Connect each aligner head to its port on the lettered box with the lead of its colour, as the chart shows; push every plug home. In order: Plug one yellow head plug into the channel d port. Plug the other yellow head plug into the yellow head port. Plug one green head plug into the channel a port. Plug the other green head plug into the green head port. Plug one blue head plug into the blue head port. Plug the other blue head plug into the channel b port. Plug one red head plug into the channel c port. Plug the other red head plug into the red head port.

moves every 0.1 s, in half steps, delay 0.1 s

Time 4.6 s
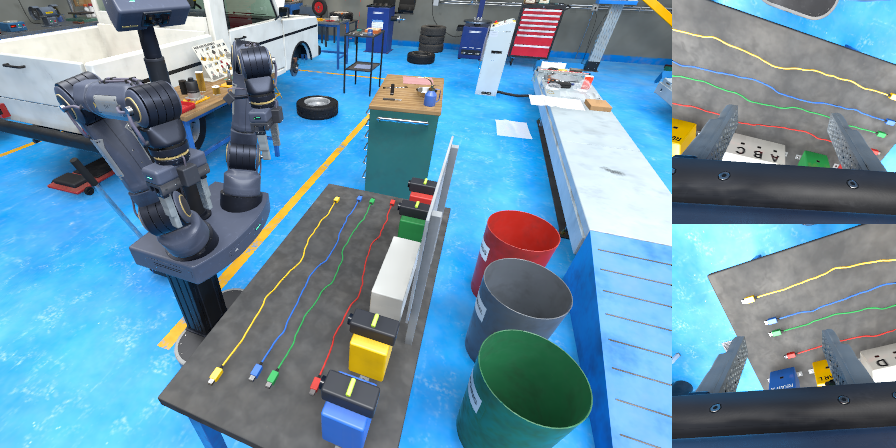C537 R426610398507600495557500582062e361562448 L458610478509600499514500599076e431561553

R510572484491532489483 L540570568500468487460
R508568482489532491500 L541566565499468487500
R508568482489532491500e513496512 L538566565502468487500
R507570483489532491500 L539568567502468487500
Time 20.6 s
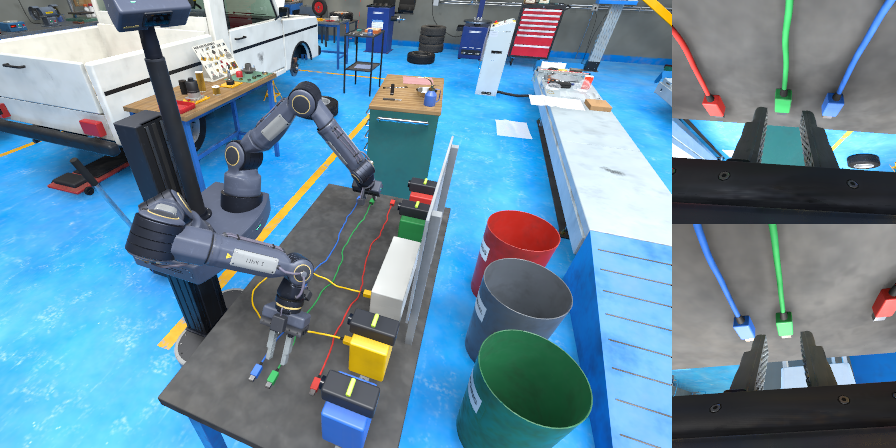C537 R465696368478582447592500462030e412609383 L540696554522582553408500538030e477588531

R490532479 L510530521
R490532479500498500500 L510530521
R491524481 L506524519
R491520487e496518490 L503522516
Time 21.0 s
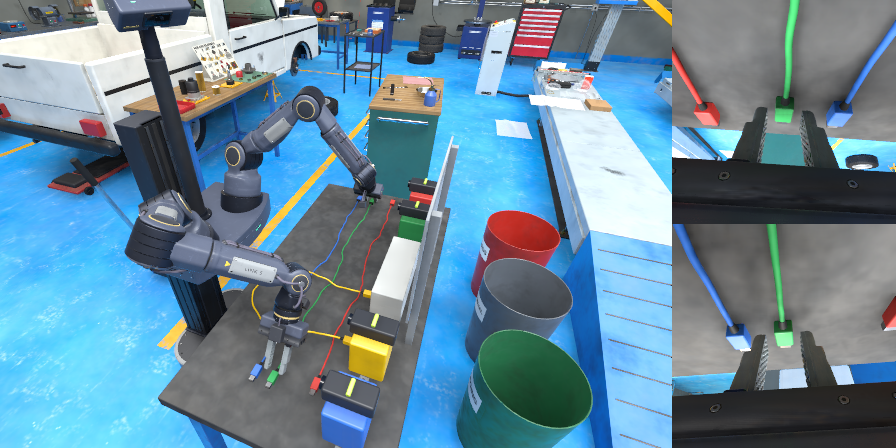C537 R464703363478582447593500463030e411612381 L542703558521582553407500537030e481593531

R493514492e498516491 L502514511
R497506497
L498500501
R498498501 L498500501
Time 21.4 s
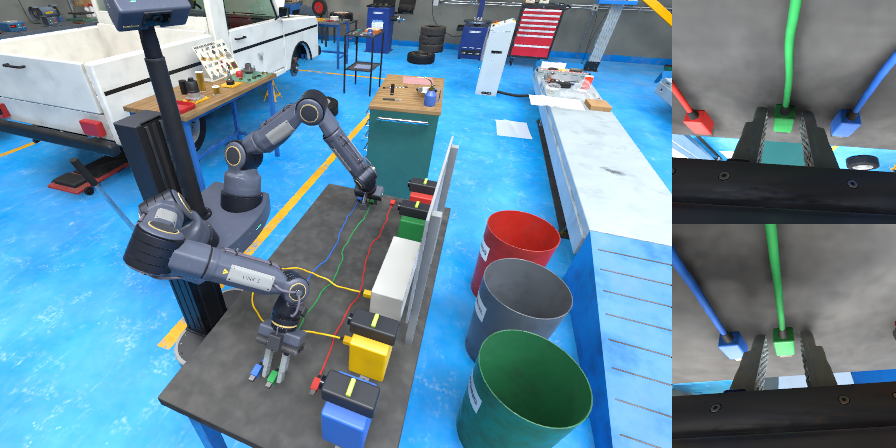C537 R463705361478582447593500463030e411614380 L542705559522582553407500537030e483594531

R498498501500500500470 L498500501497500500470
hold
L498498501500500500500
hold
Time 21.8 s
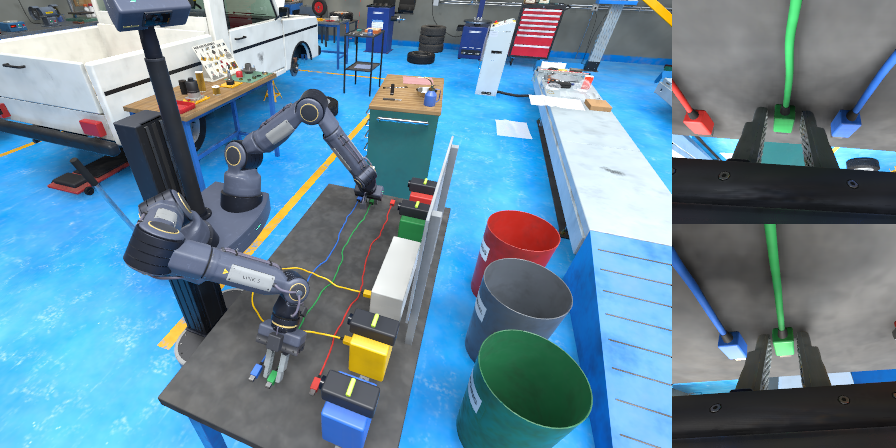C537 R463705361478582447593500463017e411614380 L542705559521582553407500537018e483594531

hold
L498500501
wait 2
R507480515500494500500 L499486490500504500500
R519460531500488500500 L500472479500512500500
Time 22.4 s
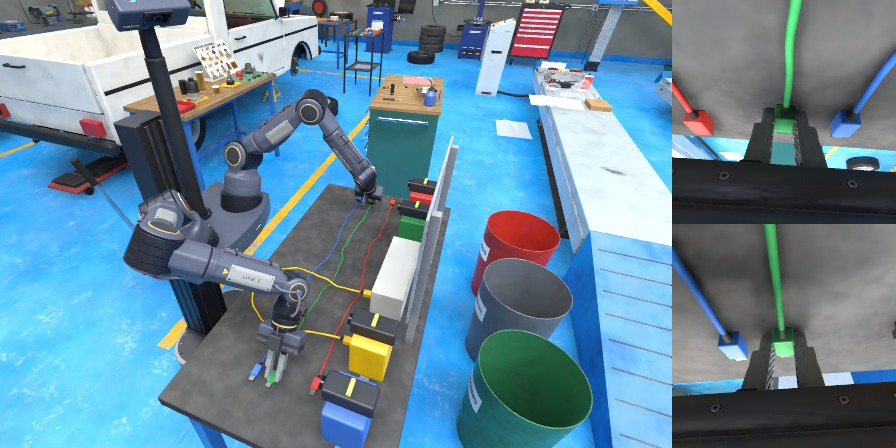C537 R463705361478582447593500463017e411614380 L542705559521582553407500537017e483594531

R531448548500480500500 L501468473500522500500
R538446559500470500500 L502470472500530500500
R546448569500466500500e513476518 L504470468500534500500
R550460573500466500500e520486517 L504472468500534500500
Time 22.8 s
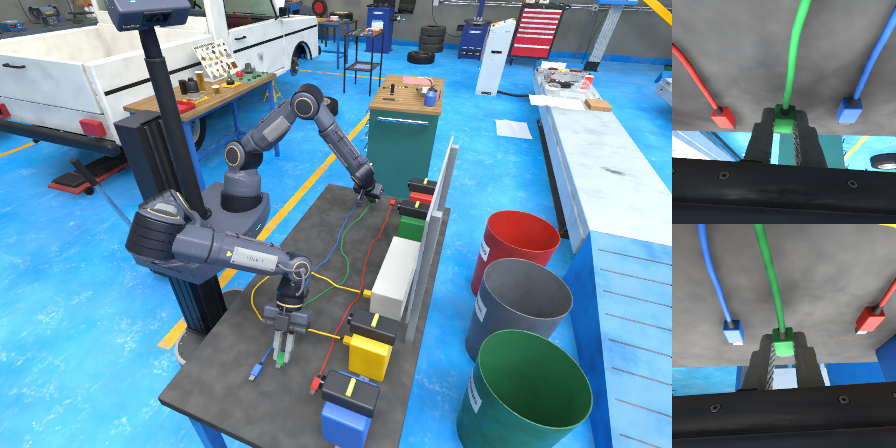C537 R469695371487582444598500478017e412607384 L543699554529582549414500551017e478589531

R554476578500464500500e530494519 L505474466499534498500
R557484581500464500500e537500521 L504474465499536498500
R556492583502464499500e542508521 L503476463500536500500
R557498581502466499500e542510521 L504480462500534500500
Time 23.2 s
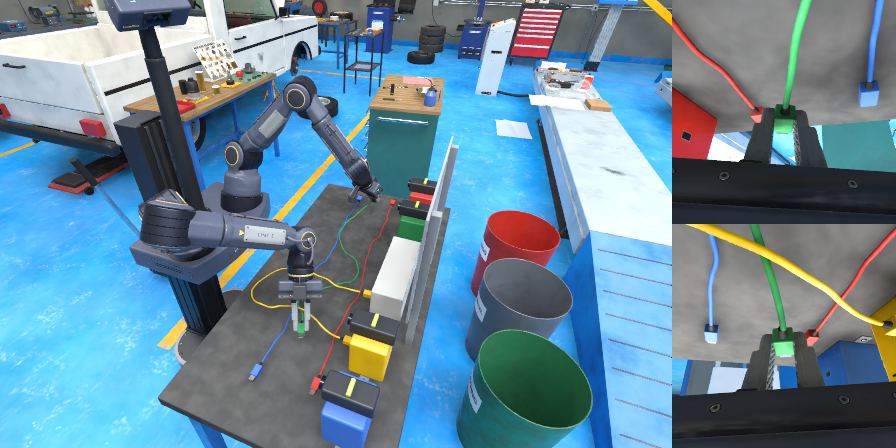C537 R481689388502582443600500505017e418606388 L544694546542582539431500572017e473583532

R558500582500464500500e546512526 L506484458500536500500
R556498583500464500500e545512527 L506486458500536500500
R558498585500464497500e545514527 L506488458500536500500
R555498582500464497500e543514529 L506492458499534498500
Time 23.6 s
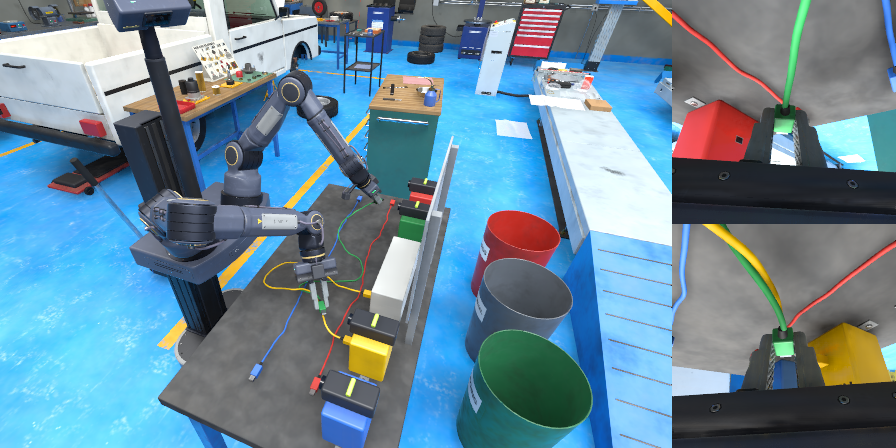C537 R494689406518582445595501531017e428608394 L546690537550582527453500588017e469580534

R556498583500464500500e543514531 L506496455499534498500
R556498583500464500500e543516534 L503500455500536500500
R556498583500464500500e540518534 L505502456500536500500
R556500586502464499500e540518537 L505502456499536498500
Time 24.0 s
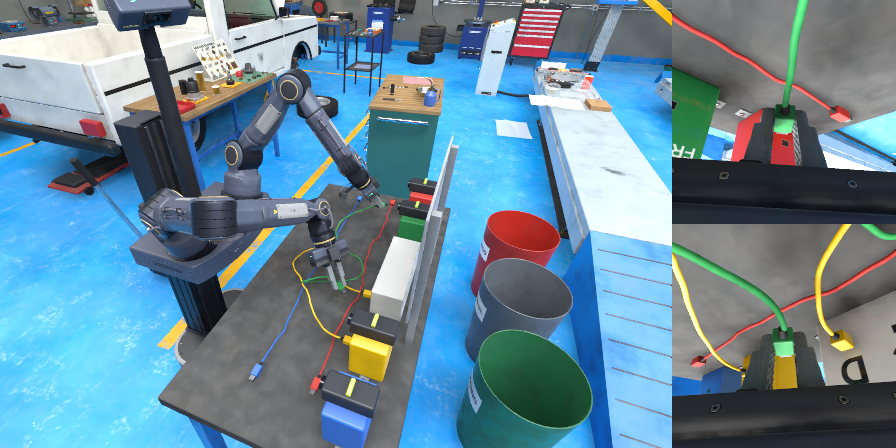C537 R508689426533582453581500559017e439611403 L547689526556582511481500598017e469579535

R555500585502464499500e537518537 L503504455499536498500
R555500585502464499500e538518541 L503508455500536500500
R554502583500466500500e537522540 L503508458500534500500
R554506583499466498500e534528536 L500508457500534500500
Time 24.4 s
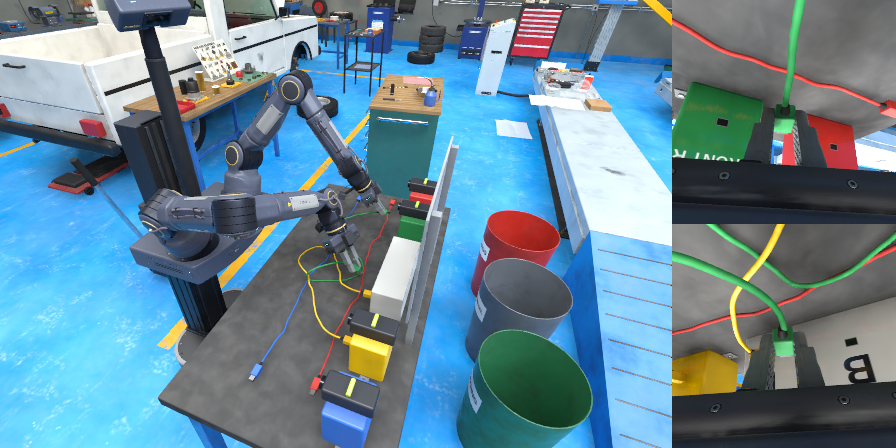C537 R519689442543582463565500576017e445614409 L549691517557582497505500600017e470580536

R551514580500466497500 L500510457500534500500
R544518573502468499500 L501512462500532500500
R534518558502476499500 L499510469499524498500
R521514537500486500500 L499506477499514498500
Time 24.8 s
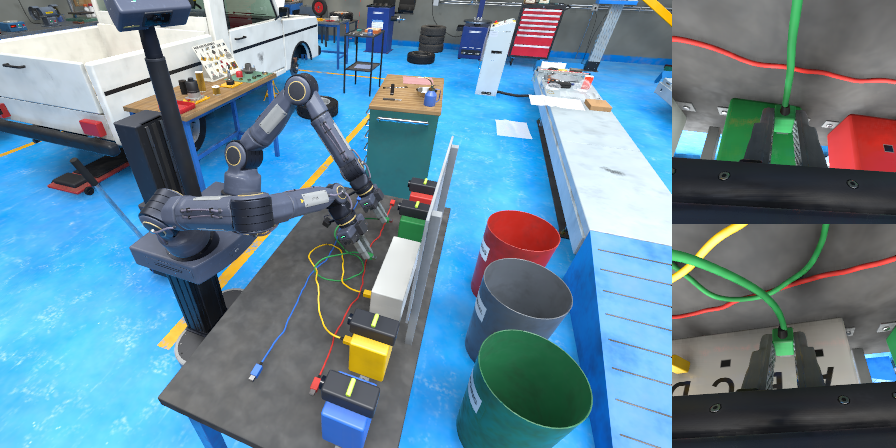C537 R532693462552582476542500591017e454621419 L550694507554582481533500595017e475584542

R510506518500492500500 L497502484
L496502495500502500500
hold
hold
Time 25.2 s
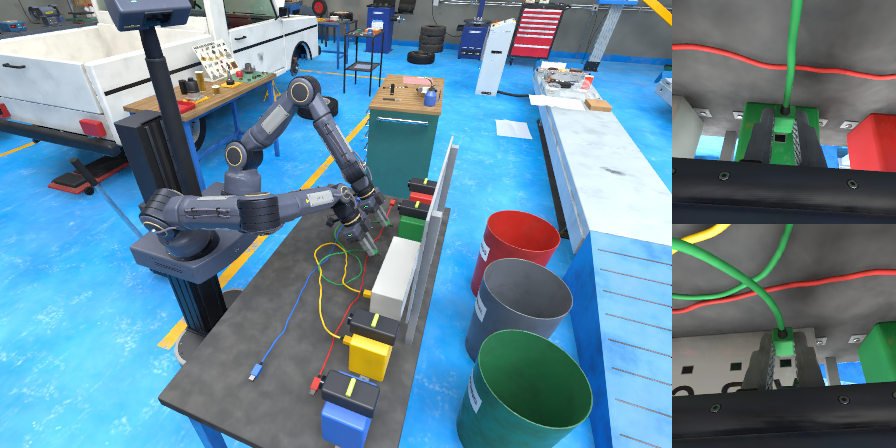C537 R534695465553582479537500593017e455622421 L550694505554582478537500593017e476585542

hold
hold
R497500497
hold
hold
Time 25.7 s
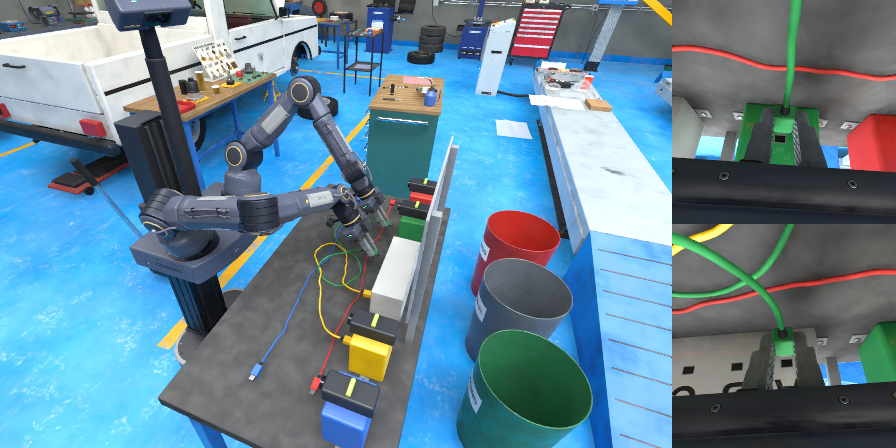C537 R534695465553582479537500593017e455622421 L550695505554582478537500593017e476585542

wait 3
R509496495 L508500493
R521496490 L521500487
R523498490 L524500488
R519498491 L519498491500500500500
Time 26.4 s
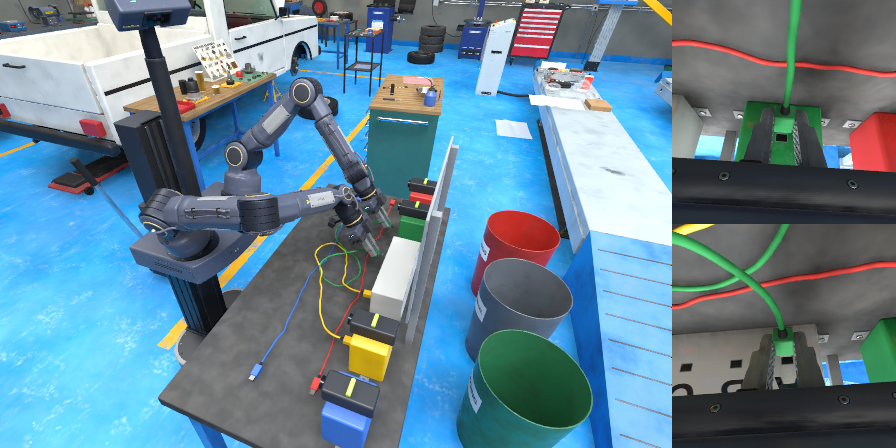C537 R536694464553582479537500593017e455623421 L552695504554582479537500593017e478587544

R513498494 L512498492
R509498495 L509498495
R507498496 L509498495
R509498495e504512502 L509496495
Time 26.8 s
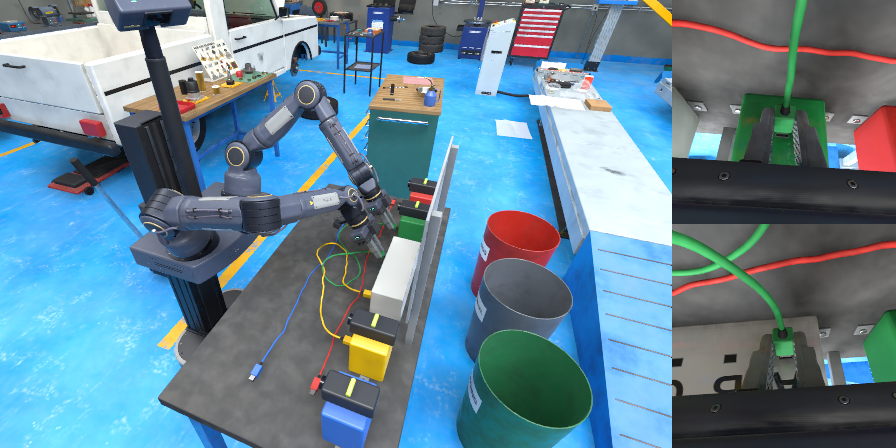C537 R540694463553582479537500593017e456624422 L556695502553582479537500593017e481590547

R512498495e504514502 L509498495
R513498494 L513498494
R516498491 L516498491
R516498491 L516498491
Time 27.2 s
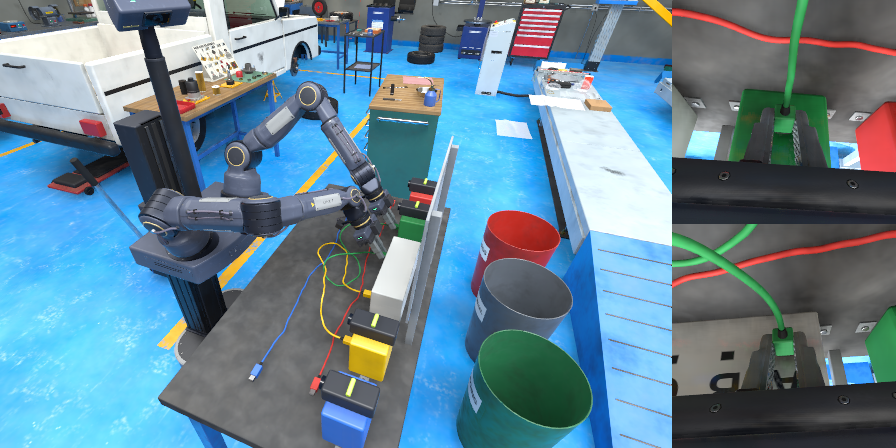C537 R542694462553582479537500593017e456625423 L558695501553582479537500593017e482592548

R519498491 L519498491
R519498491 L519498491
R513498494 L513498494
hold
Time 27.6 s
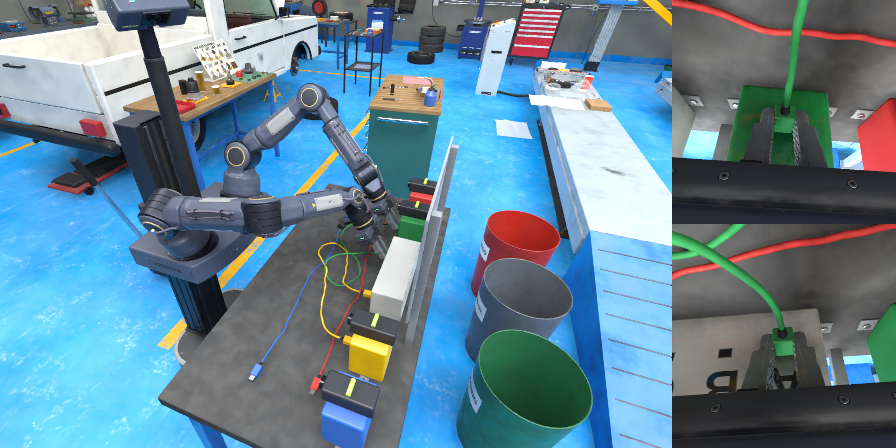C537 R543694461552583479537500593017e457626423 L559695501552583479537500593017e484593549

hold
R507498496 L506498495
R502498499 L500498497
R497498500 L497498500
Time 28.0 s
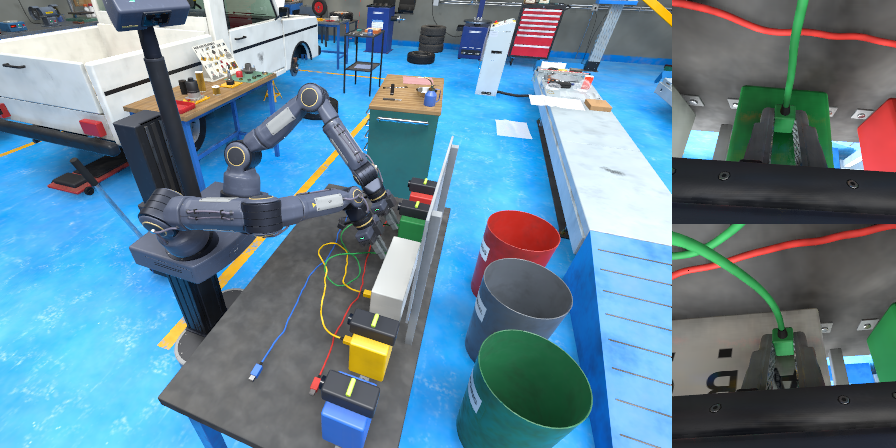C537 R543694461552583479537500593017e457626423 L559695501553582479537500593017e484593549

R496498501 L494498500
R496498501 L494498500
L494498500
hold
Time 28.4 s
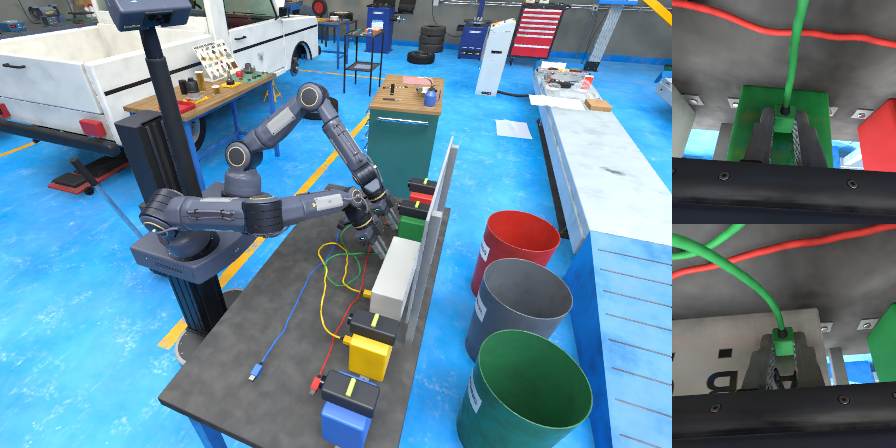C537 R543695461553582479537500593017e456625423 L559695501553582479537500593017e483592548

hold
R496498501500500500513 L494498500500500500513
hold
hold
hold
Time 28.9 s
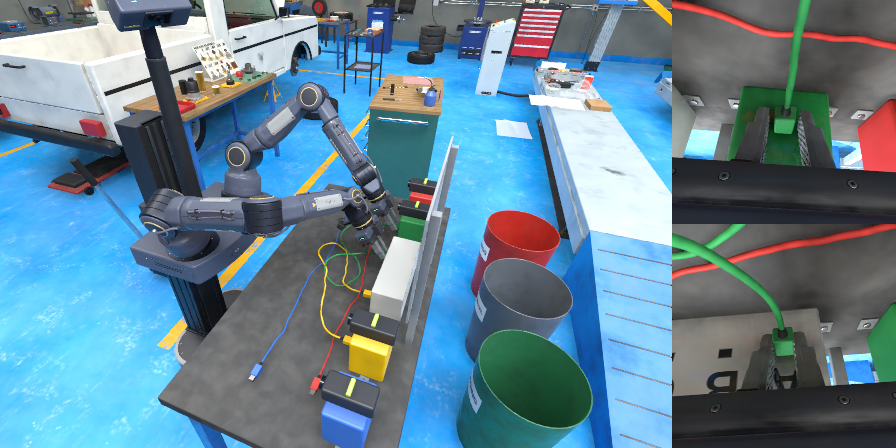C537 R543695461553582478537500593017e456625423 L559695501553582478537500593030e482592548

hold
hold
R486490499 L487492506
R464476502 L469476516
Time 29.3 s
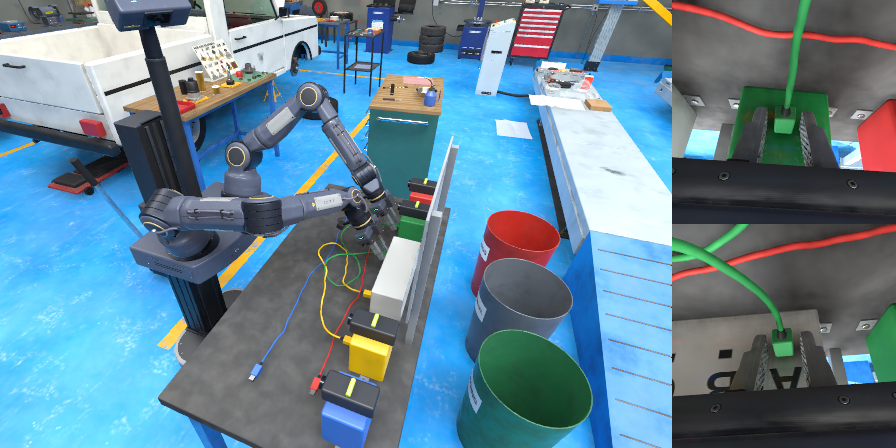C537 R543694462553582479537500593030e456625423 L558695501553582479537500593030e482592548

R442466494500508500500e479470473 L458468525500492500500
R425466475500522500500 L461474531500478500500
R421476452500534500500 L466482534500468500500e464466462
R424486434500538500500 L469484537500464500500
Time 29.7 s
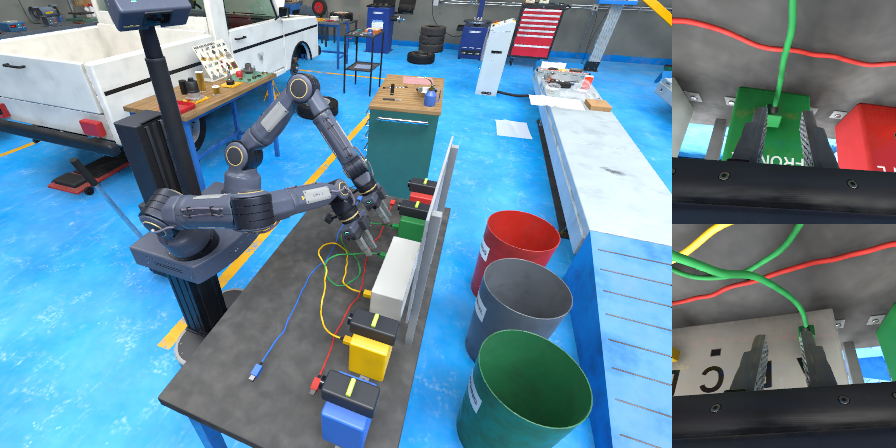C537 R530688458551582473547500588030e452618418 L551689507555582484527501596030e475584546

R426494424500538500500 L470488542501462502500
R429498421500538500500e467484459 L471492543501462502500
R430500423500538503500 L473494545500462500500
R429500421500538503500 L473496545500462500500
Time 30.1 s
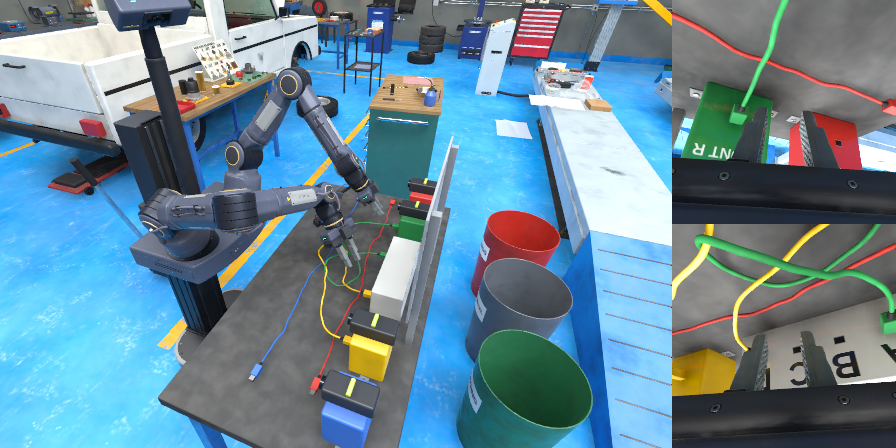C537 R515687442542582460570499572030e445612410 L545687516557582500499500600030e468578540

R428498420500538500500 L472498548500462500500
R430498423500536500500e460486463 L474500546500464500500
R430500423498538501500e460490463 L475500548502464499500
R430500426500536500500e460488469 L474498546503464500500
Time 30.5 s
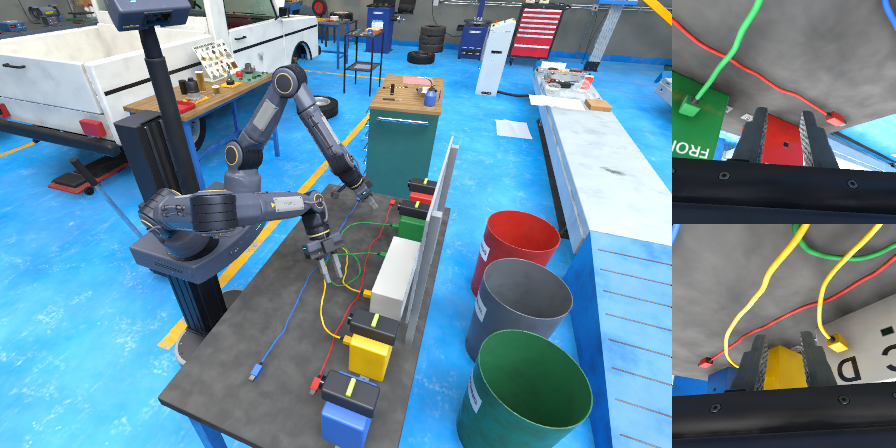C537 R499687425529582450587500550030e436608401 L539687526555582516471501596030e465576538

R429498424500538500500e454486468 L474498549501462502500
R430498426500538500500e454486471 L474498546500464500500
R430500426498536501500e454486474 L472502548500464500500
R429500427498536501500e452486475 L474502546500464500500
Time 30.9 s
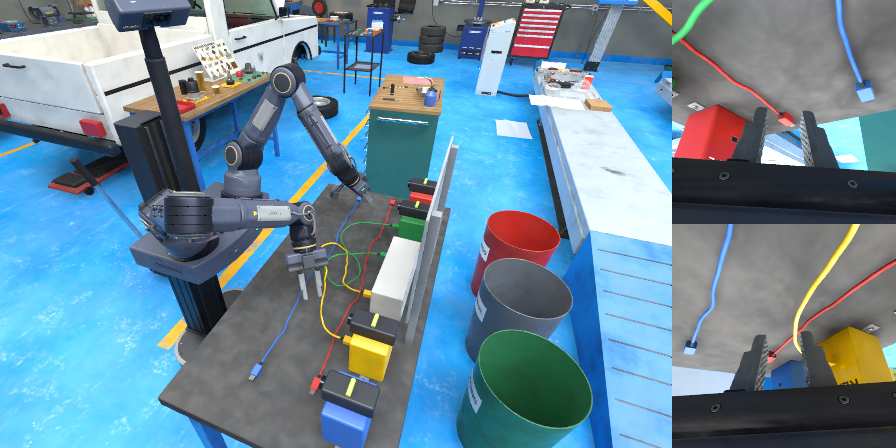C537 R484687408514582444597499523030e426604394 L534687537548582531445500584030e464575538

R429498427500538500500e449488475 L475504548500462500500
R430498428500536500500e449488478 L478506548500464500500
R432502427500536500500e450488479 L478512548500464500500
R430506426500538500500e453492482 L481516548500462500500
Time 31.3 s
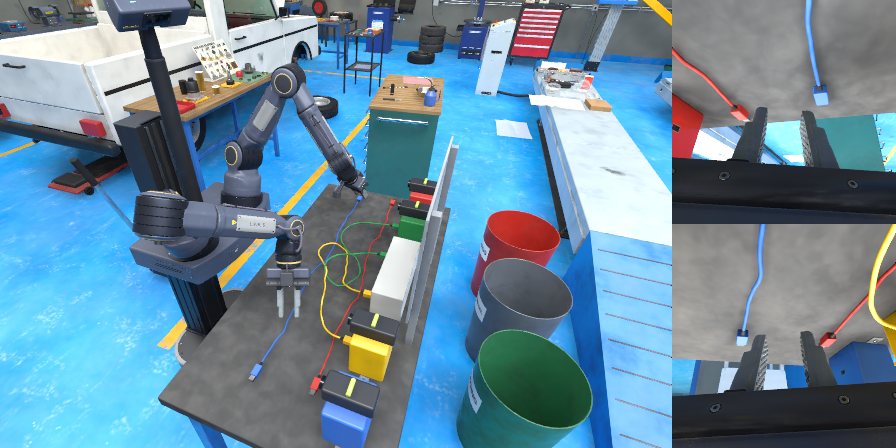C537 R467687390496582443600499492030e411600388 L528689548536582544422501563030e465576538

R436516429500536500500e463504482 L485520544500464500500
R444528435500534500500 L490524540500466500500
R457534447500528500500 L495524534500472500500
R472534461498520501500 L500524524500480500500
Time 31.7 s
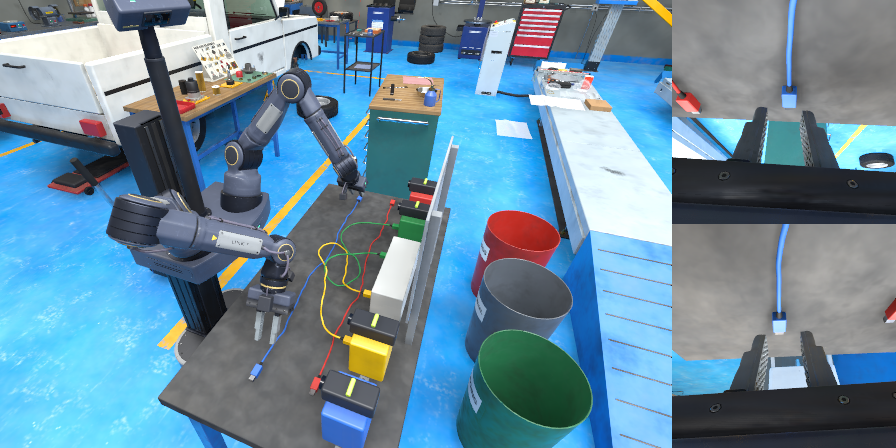C537 R456692376483582445595499469030e405601385 L526693556525582552410500543030e469579537

R484524479498512501500 L500516516500488500500
R493508492500504500500 L498506507
L497500503
hold
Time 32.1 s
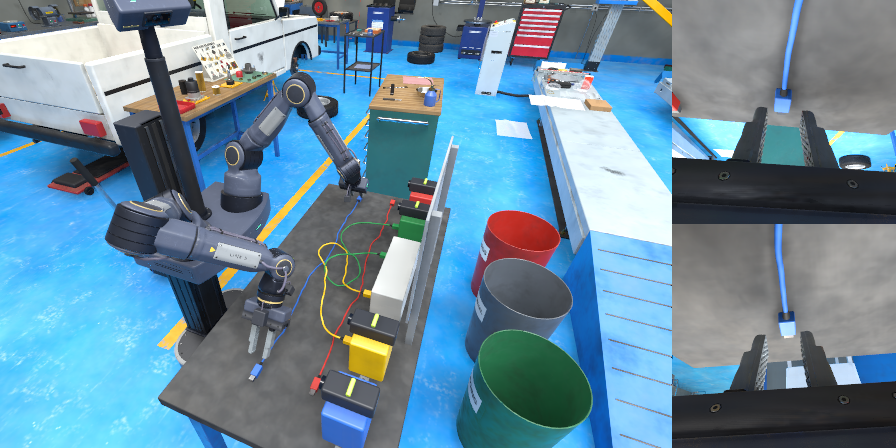C537 R453696372479582447593500463030e405604383 L526696559521582553407500536030e472582536

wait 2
R500500503
L500498503
R500498503
hold
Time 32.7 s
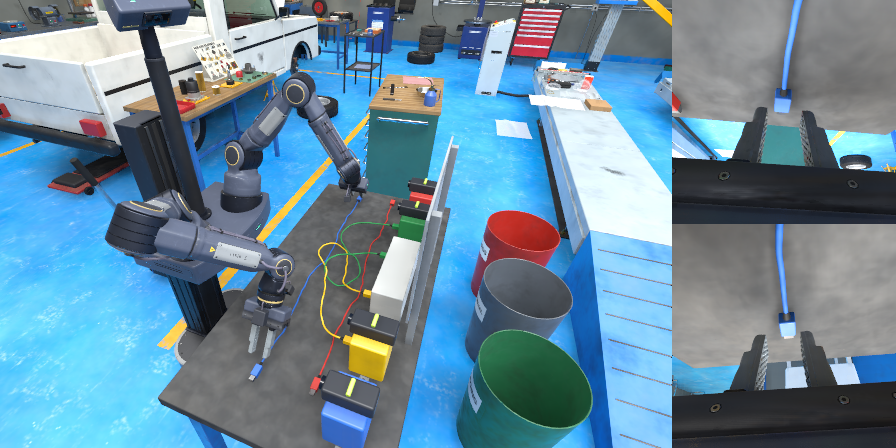C537 R454696372479582447593500463030e405604383 L526696559521582553407500536030e472582536

hold
hold
R498514489 L504516510
R496530477500498500500 L509532519
R495534476 L510534521
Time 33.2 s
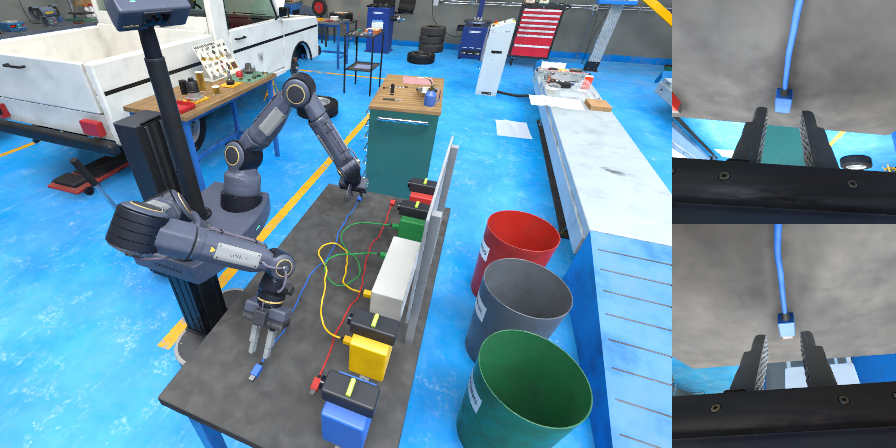C537 R454697371479582447593500463030e405605383 L527697560521582553407500536030e473583536

R493528480e497524487 L506528519
R491522484 L504520517500500500500
R492516488 L503516513
R496508495 L501508507
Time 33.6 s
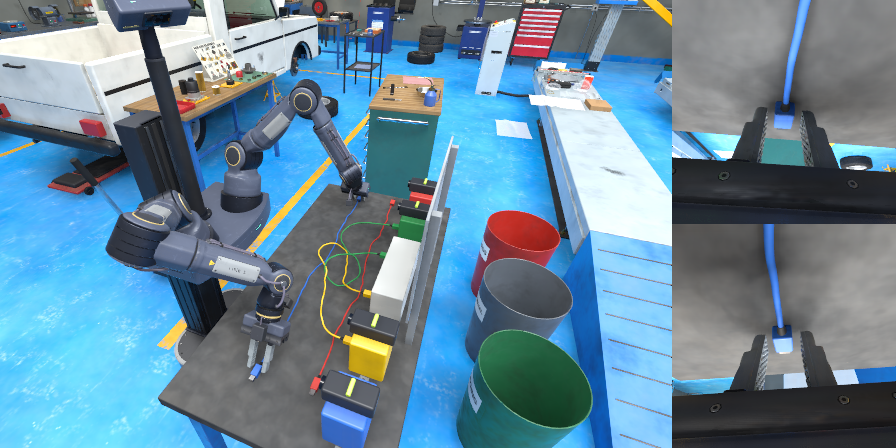C537 R452704366479582447593500463030e404610380 L529704564521582554407500536030e478588535

hold
hold
R498498501500498500470 L498500501500500500470
hold
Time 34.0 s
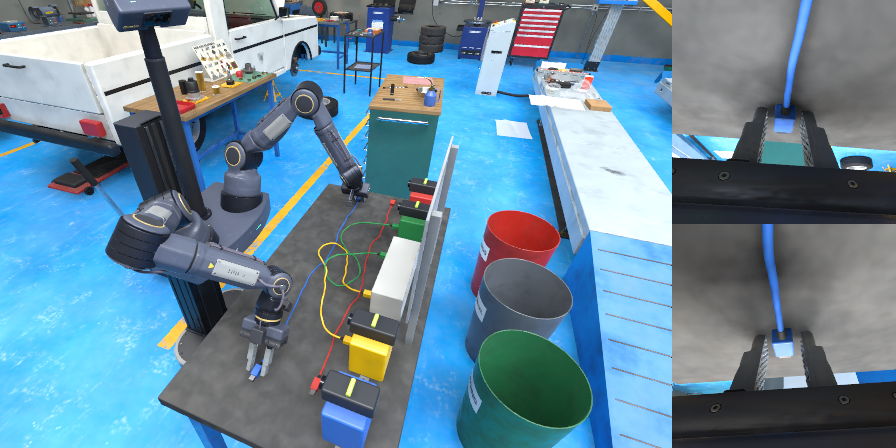C537 R452705366479582446593500464030e404610380 L529705564521582554407500536030e479589535

hold
hold
hold
hold
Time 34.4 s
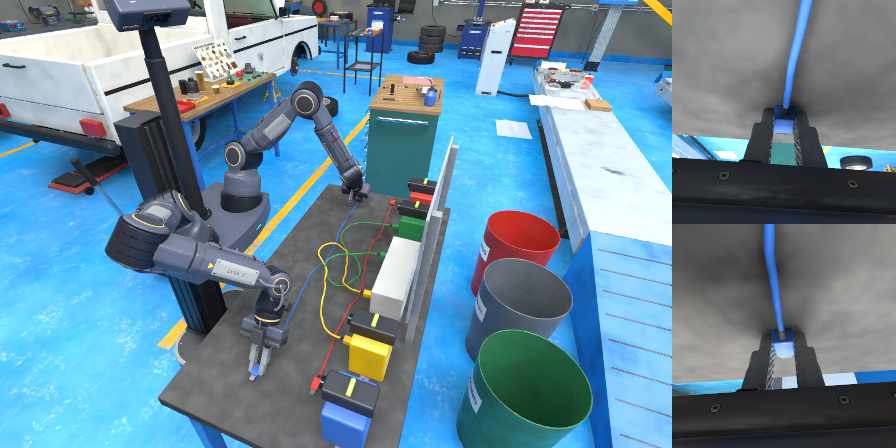C537 R452705366479582446593500464017e404610380 L529705564521582554407500536017e479589535

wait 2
R507484499500496500500 L498480486500506500500
R516470494500490500500 L498462467500512500500
R518466493500478500500 L496452450500520500500
R519470491500470500500 L496450437500530500500
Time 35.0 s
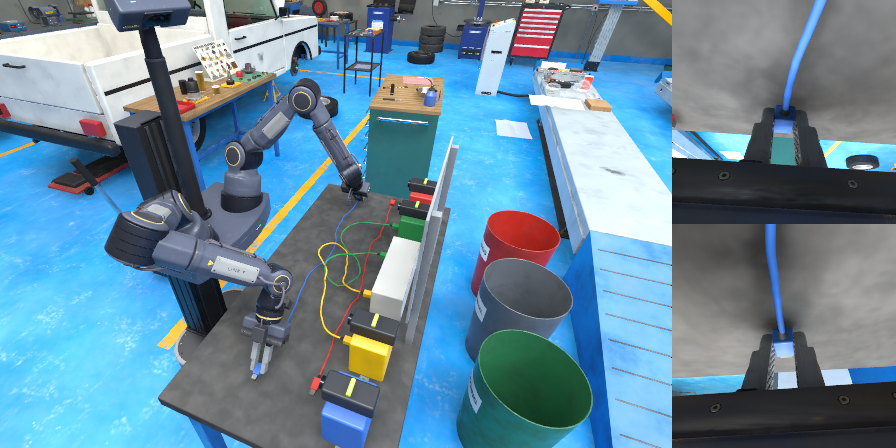C537 R454702365481582446595500468017e404608380 L529701561523582553408500540017e476586535

R519474491500466500500 L497454429500534500500
R521472490499464498500e472482501 L499460422500536500500
R522472489499464498500 L499472416500536500500
R522476489500466500500 L499482413500536500500
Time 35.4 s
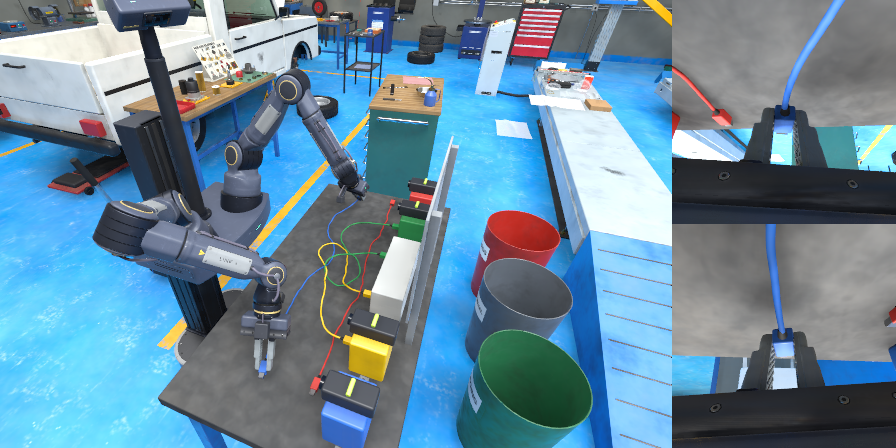C537 R459696363495582443600500492017e399603382 L529692546535582546421500561017e467578533

R524478488500466500500 L500490415500536500500
R525478486500464500500 L501496412498536501500e494500484
R525480483500464500500 L499498411497536500500e498504483
R525484483502466499500 L499498411499536498500e497504479
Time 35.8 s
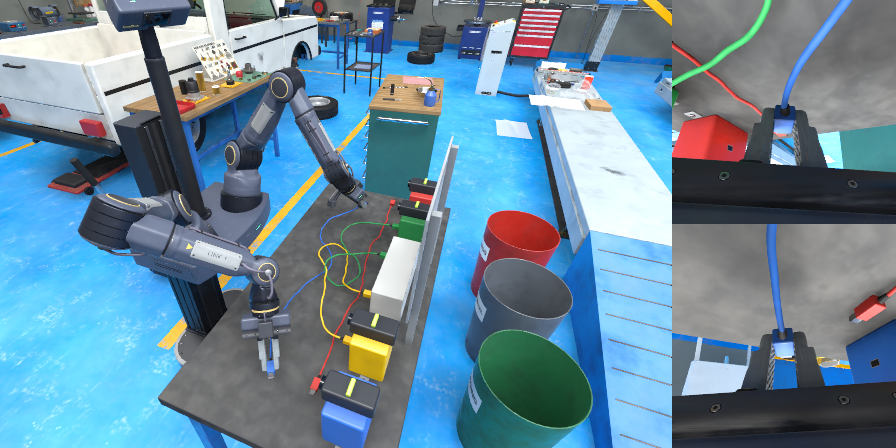C537 R464692360511582444598500519017e394599383 L529689526546582534441499580017e464577529

R525488483500466497500 L499500411500536500500
R524492482499464498500 L499500411500536500500
R526496481500464500500 L498500409499536498500
R526498481500464500500 L498498409497536500500
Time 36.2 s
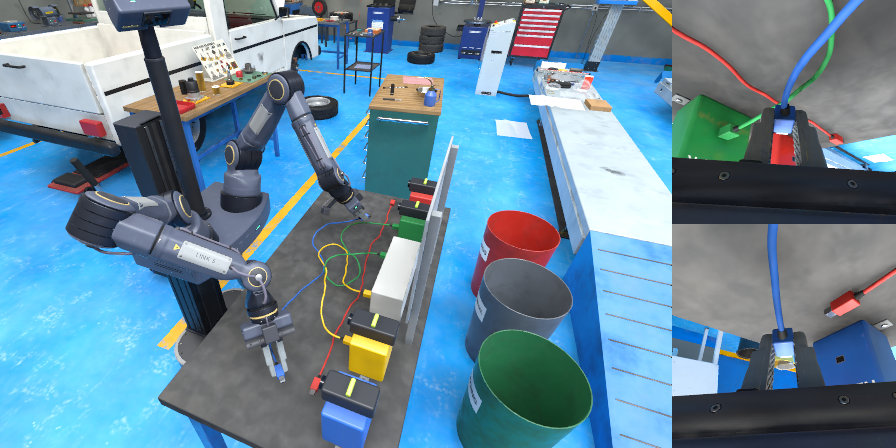C537 R470689356525582448590500544017e389598382 L529689506553582521465499593017e463578524

R524502482500466500500 L498498412498534501500
R525504483500466500500e487522485 L498498412500536500500
R525506483500464500500 L497500410500536500500
R525506483500464500500 L497500410499536498500
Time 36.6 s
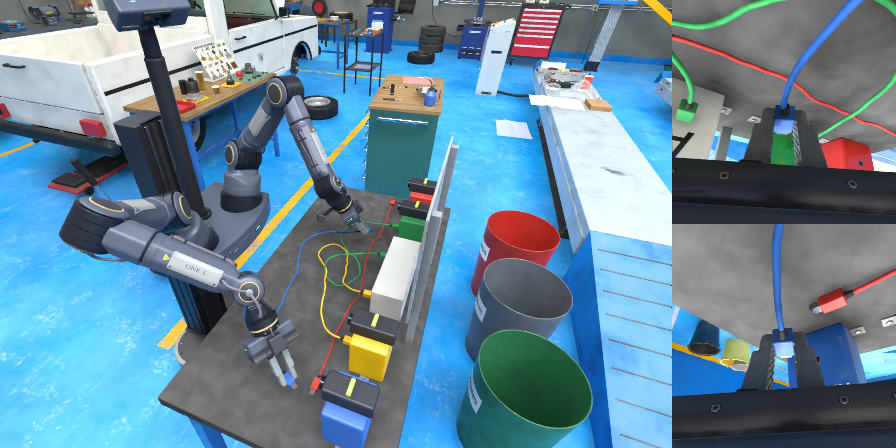C537 R477690351539582459572500569017e386603379 L529689483557582504495499600017e464580518

R524506485499466498500 L496504413499536498500
R524508488499464498500 L496508413498536501500
R522508486500466500500 L497514418498534501500
R521508487500468500500 L495516425499532498500
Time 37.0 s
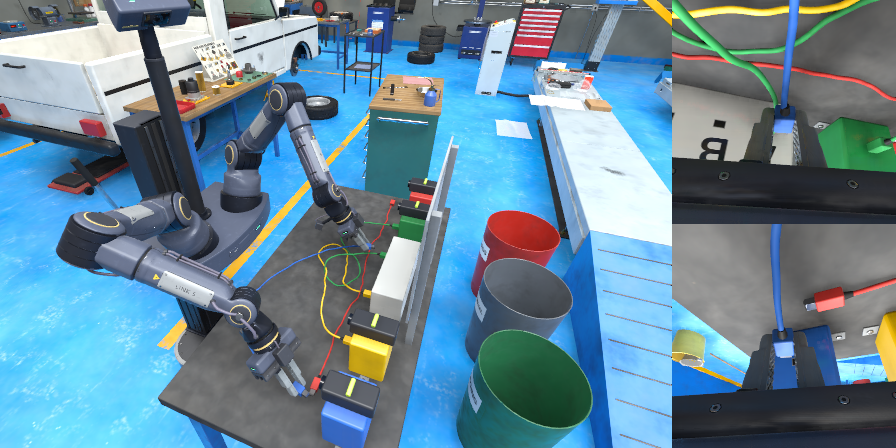C537 R481692347548582469554500584017e384608377 L529690466556582490518500598017e466584515

R516510491499476498500 L496516443499524498500
R513508494499484498500 L494512460497514500500
L497508481500506500500
R501498502 L499502496500502500500
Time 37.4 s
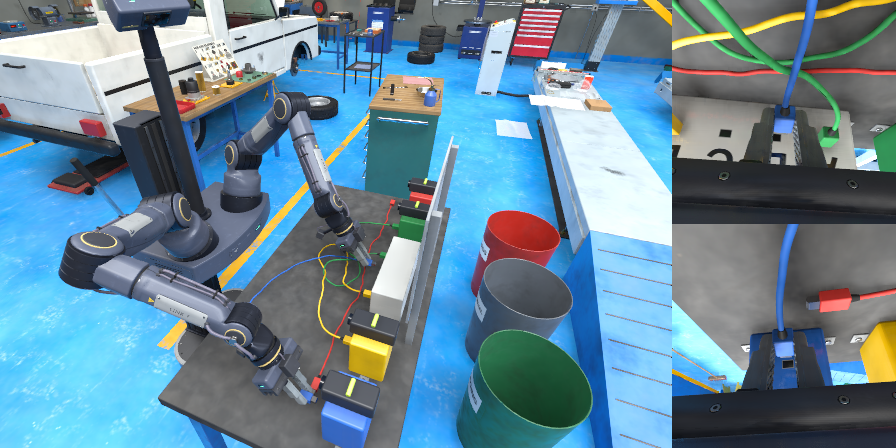C537 R486695344553582478538500592017e383616373 L528694452553582479536500593017e469589510

R498498501
hold
hold
hold
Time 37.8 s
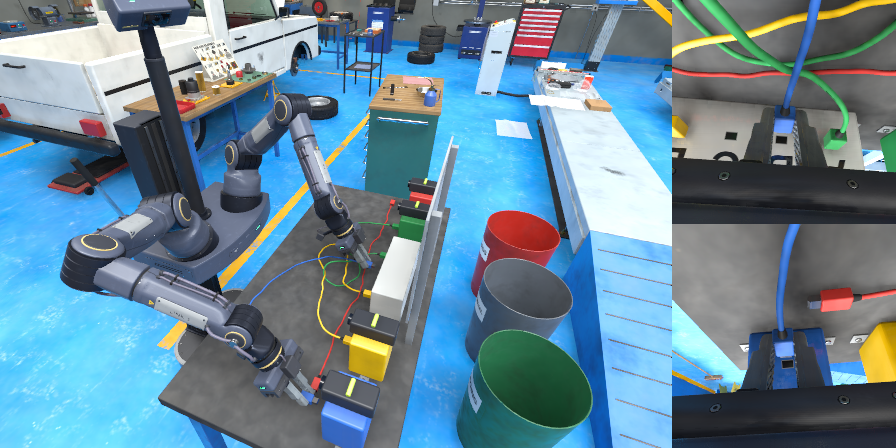C537 R486695344553582478538500593017e383617373 L528695451553582479537500593017e469589510

hold
L498498504
hold
L500498503
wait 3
R511496498500498500500 L511498498
R522496494 L523500493
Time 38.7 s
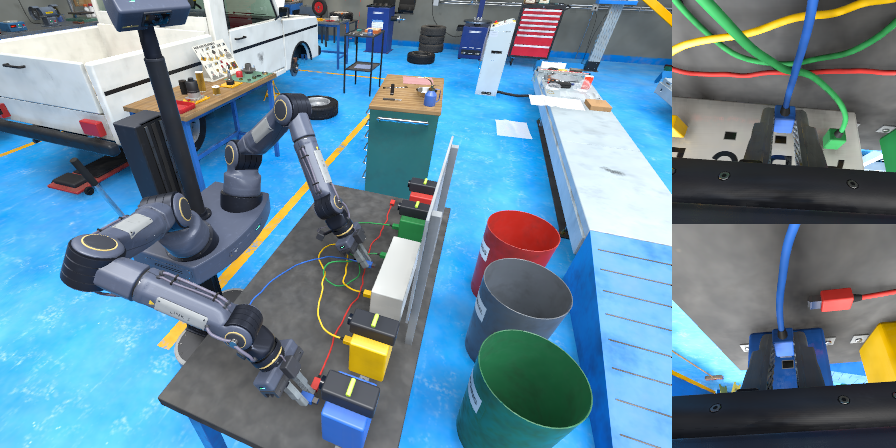C537 R486695344553582478538500593017e383617373 L528695451553582479537500593017e469589510

R524498495 L523500493
R520496496e520518496 L519498494
R513496497e513516497 L515496495
R509496498e511510498 L510498496
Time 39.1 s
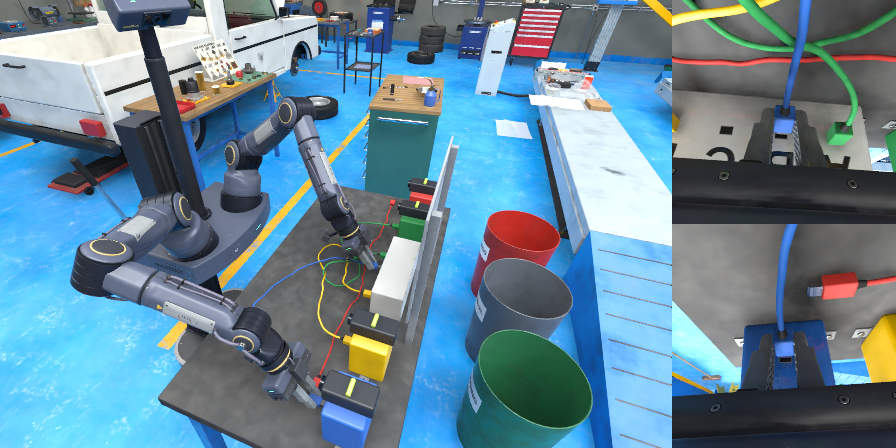C537 R491695342553582479537500593017e387620372 L533695450553582479537500593017e472592511

R509496498e511510498 L509500498
R511496498 L510498499
R513498497 L511498498
R516498497 L516498497
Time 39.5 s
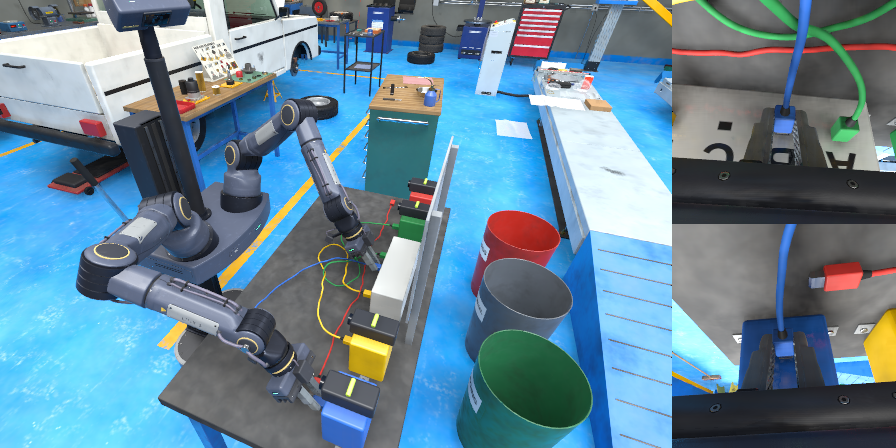C537 R493695341553582479537500593017e389622372 L535695448553582479537500593017e474594511

R516498497 L517498496
R517498496 L517498496
R519498494499500498500 L520498493
R519498494 L520498493
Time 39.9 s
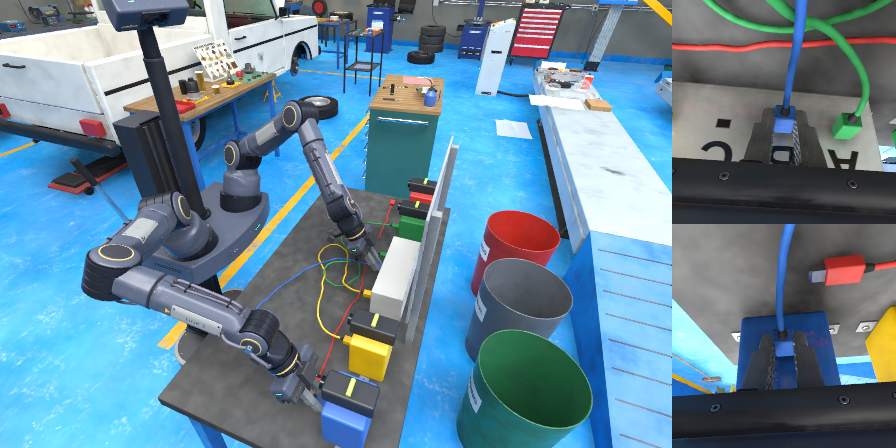C537 R494695341553583479537500593017e392623372 L537695448552583480537500593017e476596511

R514498498
L515498495
hold
hold
R508498501 L509498498
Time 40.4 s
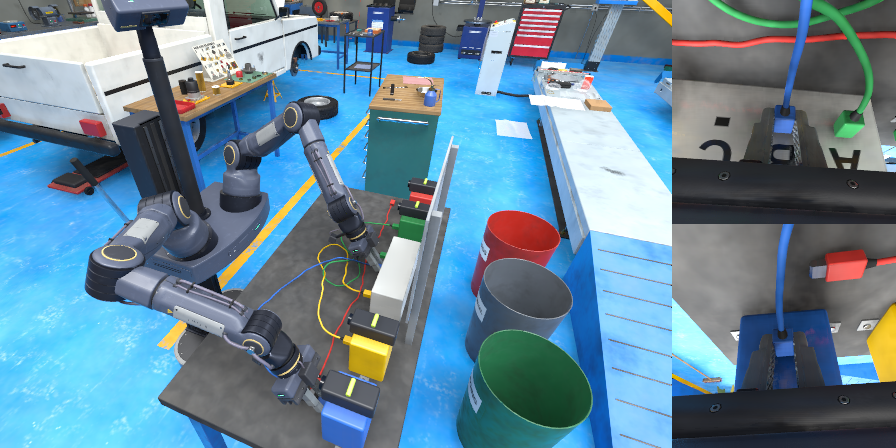C537 R495695340552583479537500593017e393624372 L537695448552583480537500593017e476596511

R504498502 L503498500
R500498503 L497498503
R497498505 L495498504
L495498504
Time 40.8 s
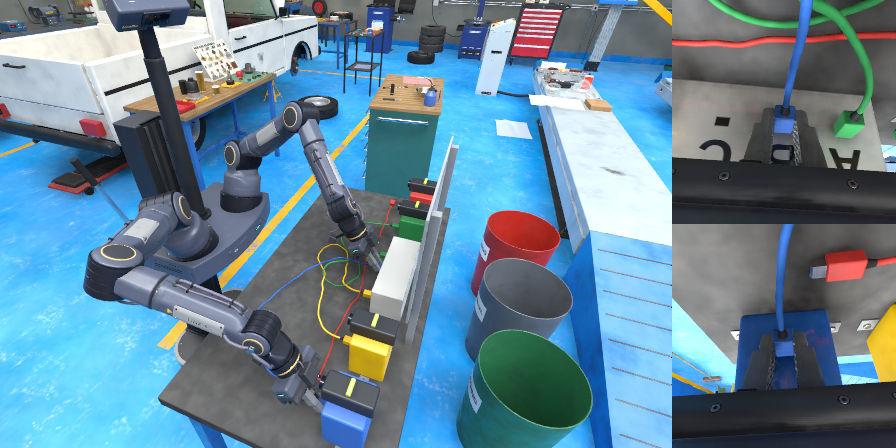C537 R495695340553582479537500593017e392623372 L537695448553582479537500593017e475595511

hold
hold
R497498505500500500513 L495498504500500500513
hold
